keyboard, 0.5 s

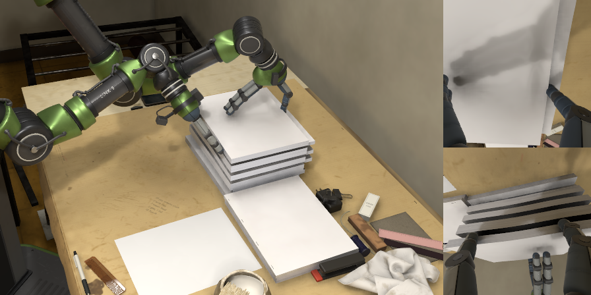R 1 853 1182, 52 83 22, -34 -4 94, 126, tips 0 -76 146, 12 74 146, -12 103 128. L 150 848 1277, -4 100 -2, 96 4 28, 126, tips 0 55 145, 12 -103 128, -12 -103 128. Camera 1754, 2 61 79, 100 -4 0

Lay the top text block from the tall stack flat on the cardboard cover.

R> r9 L> r9 thumb 0 3 2
